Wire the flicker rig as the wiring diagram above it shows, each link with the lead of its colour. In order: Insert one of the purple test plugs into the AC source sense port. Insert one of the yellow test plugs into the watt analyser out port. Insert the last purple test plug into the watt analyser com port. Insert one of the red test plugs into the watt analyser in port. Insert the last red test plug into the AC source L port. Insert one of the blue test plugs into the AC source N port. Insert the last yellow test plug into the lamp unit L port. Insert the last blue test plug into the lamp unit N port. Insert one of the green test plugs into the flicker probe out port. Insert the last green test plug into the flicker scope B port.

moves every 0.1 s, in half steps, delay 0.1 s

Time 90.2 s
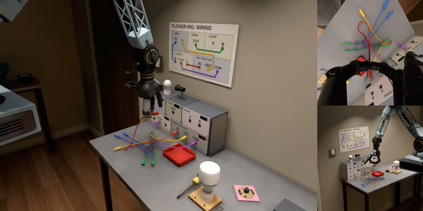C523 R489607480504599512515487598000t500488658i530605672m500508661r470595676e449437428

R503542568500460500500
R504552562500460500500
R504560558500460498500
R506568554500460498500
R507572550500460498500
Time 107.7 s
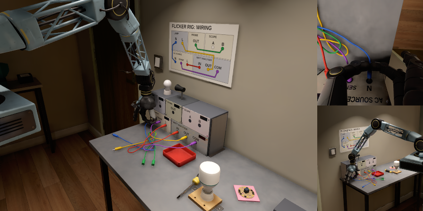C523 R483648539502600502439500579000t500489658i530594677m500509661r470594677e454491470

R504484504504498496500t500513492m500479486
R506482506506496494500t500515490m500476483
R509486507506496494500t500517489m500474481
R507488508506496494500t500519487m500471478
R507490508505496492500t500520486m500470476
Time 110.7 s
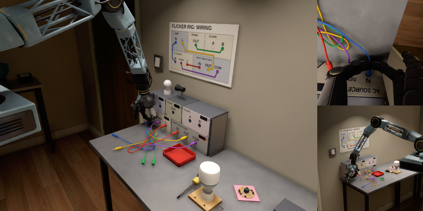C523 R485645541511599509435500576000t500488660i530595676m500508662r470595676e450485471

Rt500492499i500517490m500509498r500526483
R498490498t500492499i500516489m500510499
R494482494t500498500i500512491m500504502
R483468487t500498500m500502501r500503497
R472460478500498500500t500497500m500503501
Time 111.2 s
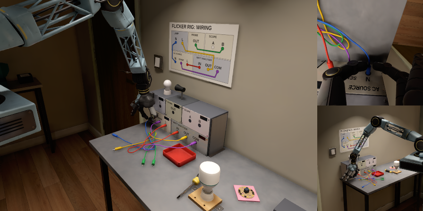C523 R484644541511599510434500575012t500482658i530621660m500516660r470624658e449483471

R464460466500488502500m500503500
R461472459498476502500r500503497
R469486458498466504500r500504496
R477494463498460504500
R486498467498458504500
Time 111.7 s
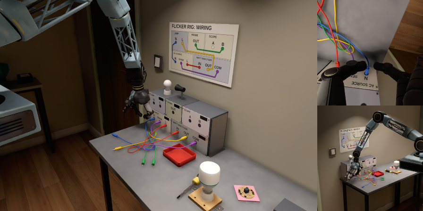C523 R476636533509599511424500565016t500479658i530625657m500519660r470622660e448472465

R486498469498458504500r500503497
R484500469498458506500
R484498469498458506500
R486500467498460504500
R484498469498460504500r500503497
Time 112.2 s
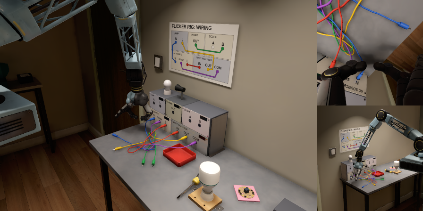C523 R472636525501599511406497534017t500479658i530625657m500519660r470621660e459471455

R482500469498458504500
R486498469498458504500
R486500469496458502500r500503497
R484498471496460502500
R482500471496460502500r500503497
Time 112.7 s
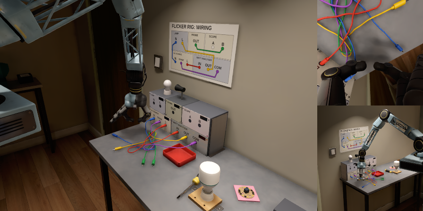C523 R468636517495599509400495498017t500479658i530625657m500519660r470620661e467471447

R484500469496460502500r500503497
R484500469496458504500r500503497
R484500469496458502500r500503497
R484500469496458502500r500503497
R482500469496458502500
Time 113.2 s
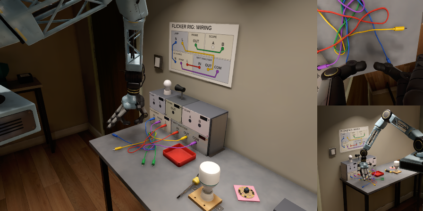C523 R464636509491600503407493463017t500479658i530625657m500519660r470617664e473473440

R482500471496460502500r500505496
R484502471496460502500r500506495
R484502471496460500500
R482502469496460500500r500505496
R484500469496460500500r500505496
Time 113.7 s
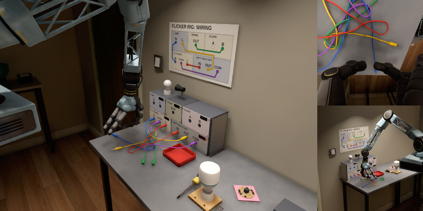C523 R460636502490599497427490433017t500479658i530625657m500519660r470618663e476474437

R484500471496460500500r500505496
R484502471496460500500r500503497
R482502471496460498500
R482504469496460498500r500502498
R482502471496460498500
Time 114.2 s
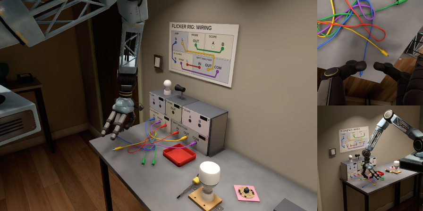C523 R455636494492599490454488412017t500479658i530625657m500519660r470623658e476474436

R484504471496460498500
R484502473496462498500
R486502475496468500500
R489502481498474500500
R493502486498482500500
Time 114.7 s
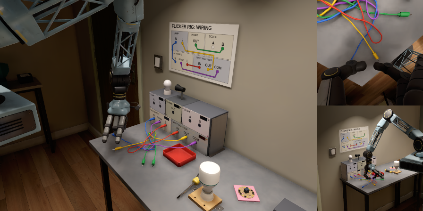C523 R451637487497599485485485402017t500479658i530625657m500519660r470625657e474473437

R493502492498488500500
R496500496
hold
hold
hold
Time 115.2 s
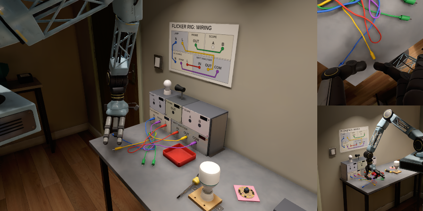C523 R450637485499599484495484401017t500479658i530625657m500519660r470625657e474473438

R502506498
R504512496
R505524492
R509534489
R511546485
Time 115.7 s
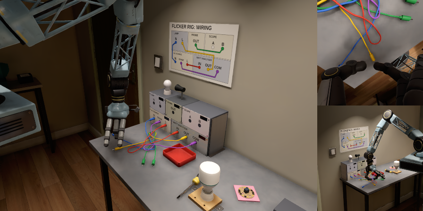C523 R451641484499599484495484401017t500479658i530625657m500519660r470625657e475474438

R513552483
R509552487
R506544494502498498500e507532512
R502530498e503528512
R500518500t500502500m500498500e501516508
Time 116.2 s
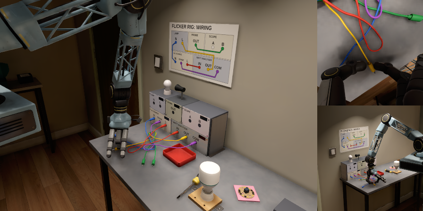C523 R453652481499599484496484401017t500479658i530625657m500519660r470625657e477483441

R500510500t500505500m500495500e498508506
R498508500m500495500e498506506
R500504500t500505500m500495500e500502502
R500504500m500495500e500504502
Rt500503500m500499500e500504502
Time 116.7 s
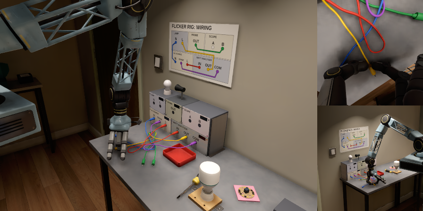C523 R453655482500599485496485401007t500484658i530625657m500514660r470625657e477485442

Rt500501499i500499501m500494497r500499501
Rt500502499i500497502r500497503
Ri500497503r500495504
R500496498t500502499i500497503m500495498
R500490498i500495504m500494497
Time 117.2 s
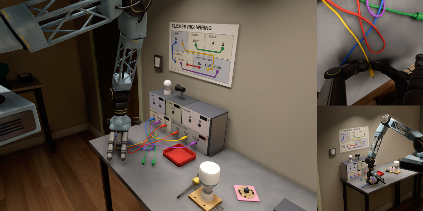C523 R454655482500599485496485401004t500485657i530623659m500512660r470621660e477485442

R500478500t500503498i500497502m500493497r500496503
R500466500t500504498i500498501m500493497r500496503
R500460500i500495503m500492496r500494505
R500460500t500506497i500492506m500491496r500493505
R500470500m500491495r500492505
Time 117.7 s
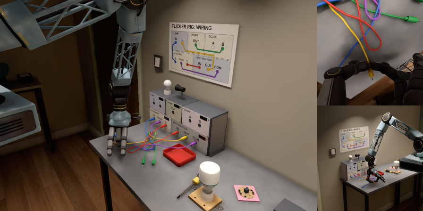C523 R453648481500599485496485401003t500485658i530616664m500511660r470615665e476480440

R500480500t500507497i500493505m500490495r500493504
R500490500t500507496i500492505m500489494r500492505
Rt500506497i500493504m500490495r500493504
R500500500t500507497i500493504m500489494r500493504
Ri500493503m500488493r500494503
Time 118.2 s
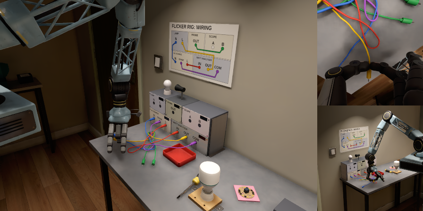C523 R453644482500599485496485401000t500487657i530605671m500508659r470603672e476477438

Rt500508496i500493503m500487493r500495503
R500498500500502500500i500494503m500487492r500495502
R502494502500506500500
R504488506500510500500
R509480511500516500500
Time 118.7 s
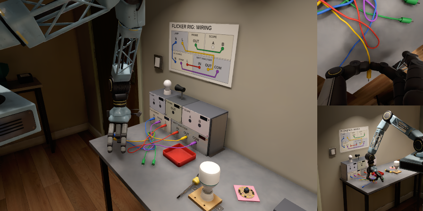C523 R454644482499599485493485401000t500487657i530596675m500508660r470596675e476476438

R511470515500524500500t500509496i500498501r500499501
R515460519500532500500
R519454521500538500500t500510494m500483490
R520452523502540498500t500512492m500480487
R520454525502540498500t500513492i500501500r500501500
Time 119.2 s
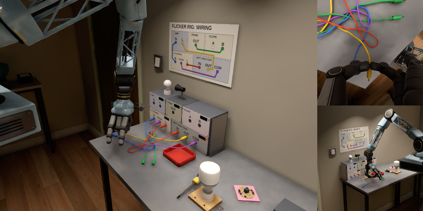C523 R457635486496599485469485406000t500488658i530595676m500508660r470595676e476472434

R518454525502540498500i500502499m500479486r500502499
R520460523500542500500t500514491i500503498m500478485r500503498
R522464523500542500500i500504498m500477484r500504498
R520470523500540500500t500515490i500504498
R518472525502540498500m500476483
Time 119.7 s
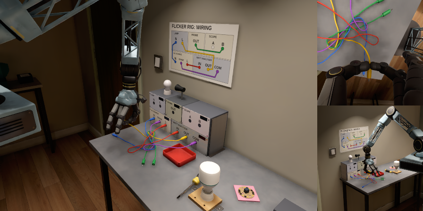C523 R462625492492599488437486423000t500488658i530598675m500508660r470598674e474465430

R518476525502540498500m500475482
R520482525500540498500
R520488523500540500500t500516489i500499500m500474481r500499500
R520492523500540500500
R520496523500540498500t500517488i500498501m500473479r500498501
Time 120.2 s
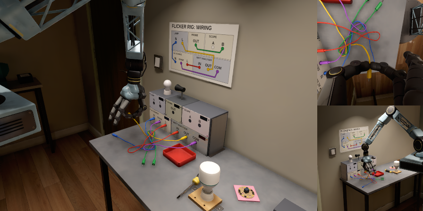C523 R466620498490599492415487449000t500488658i530599674m500508660r470599674e472462430

R520498525500542498500
R518500525500542498500t500518487i500498501m500472478r500498501
R518500523502540498500
R517500521502540498500t500519487i500498501m500471477r500498501
R520500523500540498500
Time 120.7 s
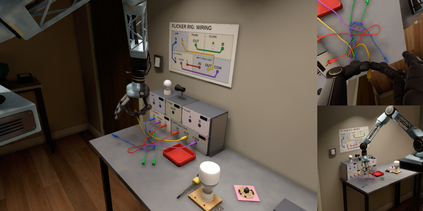C523 R471619504489599496402489482000t500488658i530597675m500508660r470597675e470462433

R520500525500540498500
R516500525500540498500
R518500523500540498500i500499501r500499501
R517502521500540498500
R519502521500540498500
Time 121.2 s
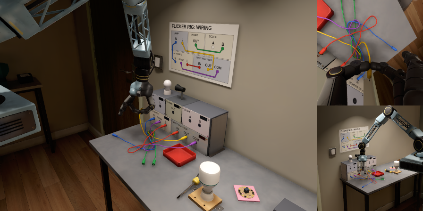C523 R476619510490599499402490518000t500489658i530596676m500508661r470596676e468463437

R518502523500540498500
R518502523500538498500
R518504523498538498500
R518504523498538498500
R516502523500538498500
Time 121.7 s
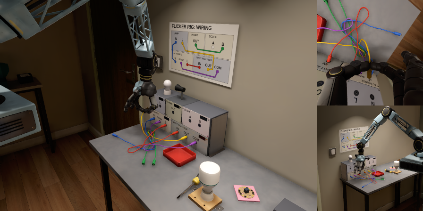C523 R480620516491600501414492550000t500489658i530595676m500508661r470595677e465464442

R518502523500538498500
R517502521500538500500
R522504523500534500500
R526504526500526498500
R528504526500514498500
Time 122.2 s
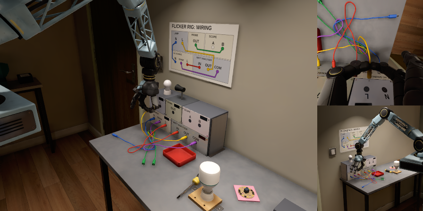C523 R485621521493600504434492574000t500489658i530595676m500508661r470595677e462466447

R523504520
R517504511
R508500503500500500500
hold
hold
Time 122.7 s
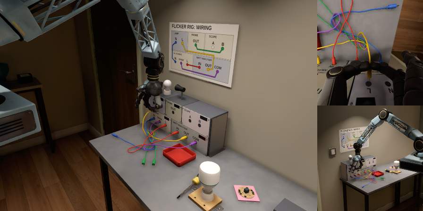C523 R489622525493600503437493577000t500489658i530595676m500508661r470595677e463470450

hold
R502498502
R504498502
R506496504
R506498502
R506500504
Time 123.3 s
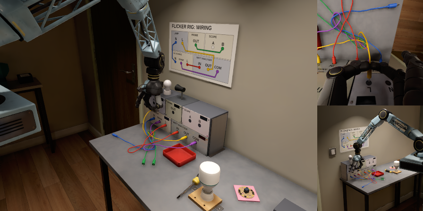C523 R490621525493600503437493577000t500489658i530595676m500508661r470595677e463470450

R506506506
R509506507
R506508506
R504504506
R504500504
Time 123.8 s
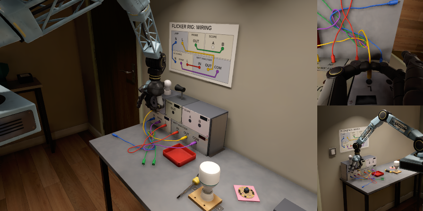C523 R492623527493600503437493577000t500489658i530595676m500508661r470595677e464472450

R504496504
R504492504
R506488504
R506486506502498498500
R509488507
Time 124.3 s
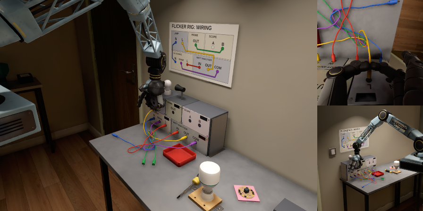C523 R492622527493600503437493577000t500489658i530595676m500508661r470595677e464472450

R511488509504498496500
R511492509504498496500
R513490511
R515490511502498498500
R515490511
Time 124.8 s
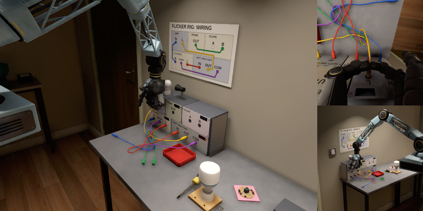C523 R493620529495600505435493576000t500488659i530595676m500508661r470595677e463471450

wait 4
R511494509
R511496509
R511498509
R511500509
R511502509
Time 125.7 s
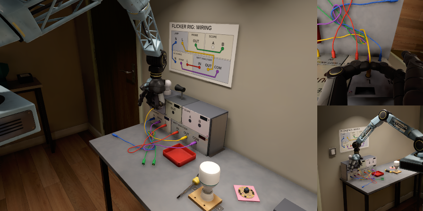C523 R494620529495600504435493575000t500488659i530595676m500508661r470595677e464471450

R508502505
R504498504
R502498500502500498500
R500498500
R500498500
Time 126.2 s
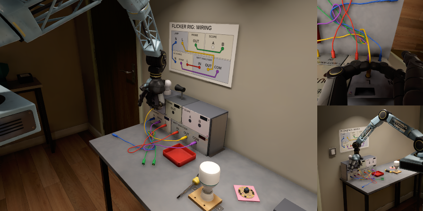C523 R494620529495600505435493575000t500488659i530595676m500508661r470595677e463471450

hold
R500498500
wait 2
Rt500517487i500502499m500473479r500503498
R502498502t500508493i500514492m500486489r500514492
Rt500496498i500522487m500503497r500521487
Rt500492499m500509499r500517490
R500490498t500492500i500516489m500510500r500516489
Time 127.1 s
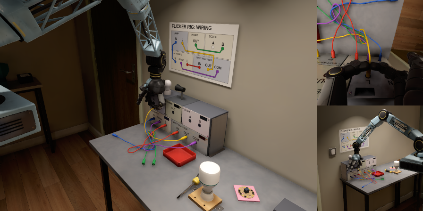C523 R494620529495600505435493575000t500487658i530611668m500509659r470610668e463471450

R496482494t500497501i500511491m500504502r500512491
R489468489t500498501m500502501
R479460481500498500500t500497500m500503500
R464464474500488500500
R452476471500478502500
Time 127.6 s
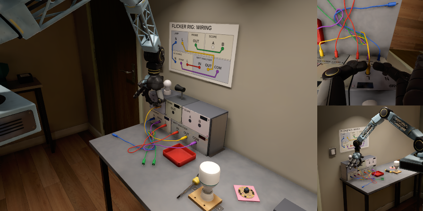C523 R491614526496600506434493575014t500480658i530624657m500517660r470625657e462465448

R450492477500468502500t500499500
R457502485500464504500
R461510489500460504500
R463512489500460504500
R461512489502460502500
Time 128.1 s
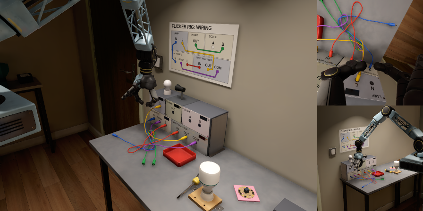C523 R480613522493600505415491552017t500479658i530625657m500519660r470625657e462460443

R459514489500460502500
R461516491500460504500
R461520491500460504500
R463520491500460504500
R459520489500462504500
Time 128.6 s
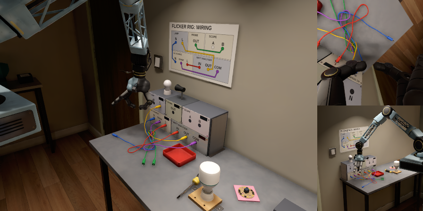C523 R470617519489599502403489520017t500479658i530625657m500519660r470625657e464462442

R461522491500462504500
R461524489500462502500
R461526489500460502500
R459526491500460502500
R461528491498462504500
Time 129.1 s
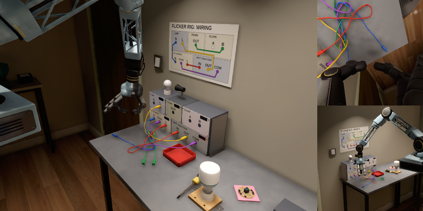C523 R460623517487599498402487486017t500479658i530625657m500519660r470625657e467467443

R463530491498462504500
R461532489498462502500
R461534491500462502500
R463532491500462502500e507530514
R465532490498464502500
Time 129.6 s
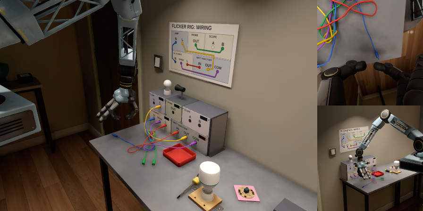C523 R451631514486599493412484454017t500479658i530625657m500519660r470625657e468473446

R471528492498470502500
R474522496500476502500
R484516495500484500500
R492510497500490500500
R496504498
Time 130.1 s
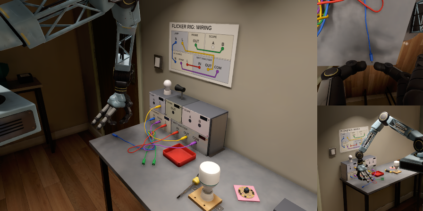C523 R445637512487599489425483436017t500479658i530625657m500519660r470625657e469479450

hold
hold
hold
R498508498
R498520494
R497538486
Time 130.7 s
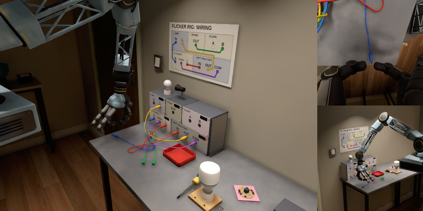C523 R444638512487599489425483436017t500479658i530625657m500519660r470625657e469479450

R495552482
R495560484
R497560488
R500546494
R502530496t500502500m500499500
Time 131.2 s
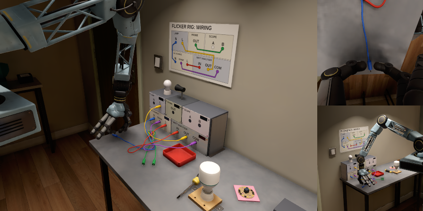C523 R443650509487598489425483436017t500479658i530625657m500519660r470625657e469487454

R500514500t500505500m500495500
R500508500t500505500
R500504502t500504500m500495500
R500504500t500503500m500495500
R498504500t500503500m500495500
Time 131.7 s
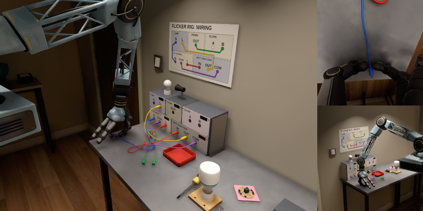C523 R443654509487599489425483436008t500483657i530625657m500515660r470625657e469490455

R498504498m500495500
Rt500503501m500495500
Rt500498501m500499500
R500498498t500502499i500498502m500495497r500498502
R500490498i500497503m500494497r500497503
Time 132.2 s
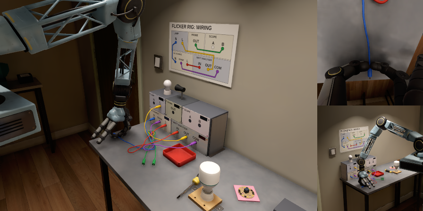C523 R443655509487599489425483436000t500486657i530625657m500510661r470625657e469490456

R500478500
R500466500t500503499i500497502r500497502
R500458500i500498502m500495497r500498502
R500460500t500504498i500498501m500494496r500498501
R500470500t500505498i500496503m500493496r500496503
